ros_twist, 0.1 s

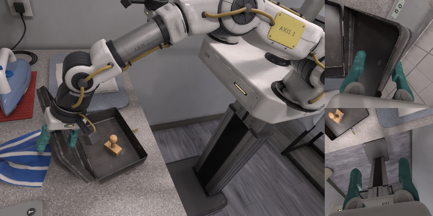R 377 -142 326, 0 0 -100, 0 -100 0, 72. L 669 96 181, 37 9 -93, 90 21 38, 49. Camera 604 410 584, -38 -63 -67, -92 36 18

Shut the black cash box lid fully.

right_twist: {linear: {x: 0.000, y: 0.000, z: 0.000}, angular: {x: 0.00, y: 0.00, z: 0.00}}
right_gripper: {position: 0.072}
left_twist: {linear: {x: -0.013, y: -0.005, z: 0.008}, angular: {x: 0.00, y: 0.00, z: 0.00}}
left_gripper: {position: 0.049}
